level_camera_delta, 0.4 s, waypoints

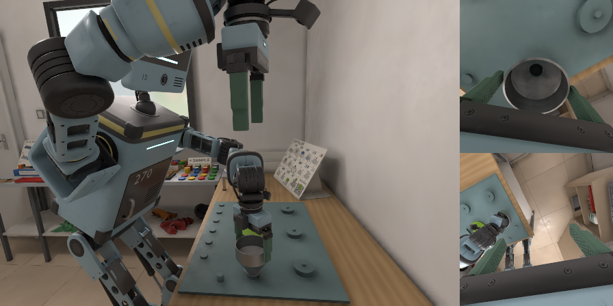R 31 24 363, 0 100 0, -29 0 -96, 110. L 48 412 594, 1 100 0, 60 0 -80, 110. Base. Camera 517, -1 21 98, 100 4 0

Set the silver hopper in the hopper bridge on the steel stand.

R500500500 L500503500500500500478
